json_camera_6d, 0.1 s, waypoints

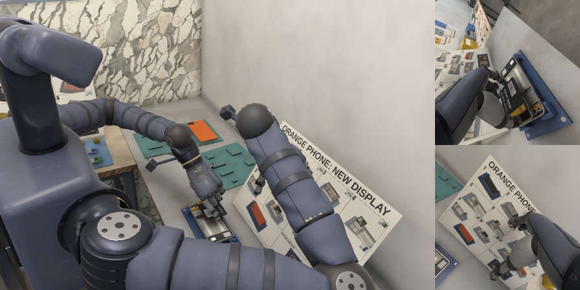R 137 82 824, -2 84 54, 78 -33 54, 96, tips 15 -12 123, 21 106 124, 4 106 125, -13 107 122, -28 104 102. L -19 176 1003, 29 71 64, -43 -50 75, 49, tips 15 -3 124, 15 -90 126, 6 -44 66, -10 -41 59, -21 -41 54. Base. Camera 749, 2 -84 -54
{"right": {"position": [0.137, 0.082, 0.824], "rotation": [-0.630, -0.432, 0.646, 0.776, -0.326, 0.539], "gripper": 0.096, "thumb": [0.015, -0.012, 0.123], "index": [0.021, 0.106, 0.124], "middle": [0.004, 0.106, 0.125], "ring": [-0.013, 0.107, 0.122], "little": [-0.028, 0.104, 0.102]}, "left": {"position": [-0.019, 0.176, 1.003], "rotation": [-0.856, 0.490, -0.163, -0.429, -0.500, 0.753], "gripper": 0.049, "thumb": [0.015, -0.003, 0.124], "index": [0.015, -0.090, 0.126], "middle": [0.006, -0.044, 0.066], "ring": [-0.010, -0.041, 0.059], "little": [-0.021, -0.041, 0.054]}, "base": [0.000, 0.000, 0.000]}

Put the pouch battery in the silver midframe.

{"right": {"position": [0.137, 0.082, 0.824], "rotation": [-0.630, -0.432, 0.645, 0.776, -0.326, 0.539], "gripper": 0.096, "thumb": [0.015, -0.012, 0.123], "index": [0.021, 0.106, 0.124], "middle": [0.004, 0.106, 0.125], "ring": [-0.013, 0.107, 0.122], "little": [-0.028, 0.104, 0.102]}, "left": {"position": [-0.015, 0.204, 0.971], "rotation": [-0.858, 0.488, -0.159, -0.424, -0.499, 0.756], "gripper": 0.035, "thumb": [0.015, -0.009, 0.124], "index": [0.015, -0.084, 0.125], "middle": [0.007, -0.044, 0.066], "ring": [-0.010, -0.042, 0.059], "little": [-0.021, -0.039, 0.055]}, "base": [0.000, 0.000, 0.000]}
